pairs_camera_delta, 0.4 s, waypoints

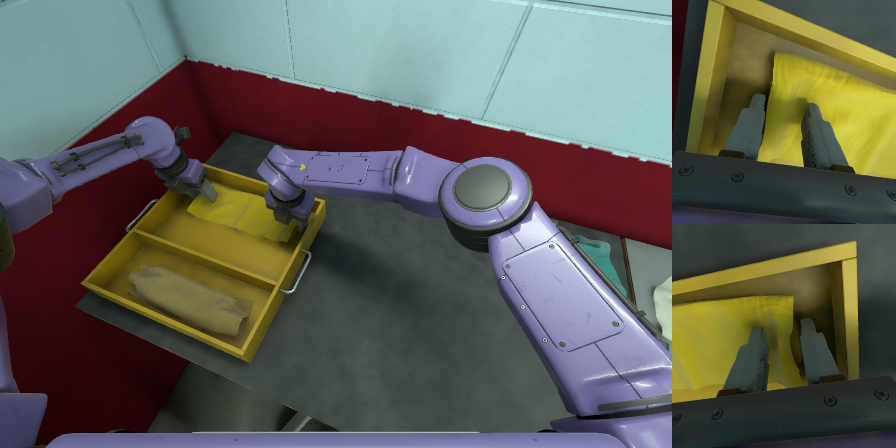R -100 -6 744, -4 43 90, 92 36 -13, 34. L -337 -74 797, 15 44 88, 97 13 -22, 38. Base. Head 0 54. Camera 638, 0 -58 -81

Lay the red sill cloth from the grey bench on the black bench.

R: position x=+0 y=-7 z=-12 rotation rx=-0.1 ry=+0.0 rz=+0.0 | L: position x=+0 y=-7 z=-12 rotation rx=+0.0 ry=-0.1 rz=+0.0 | head pan=-0.2 tilt=-0.1
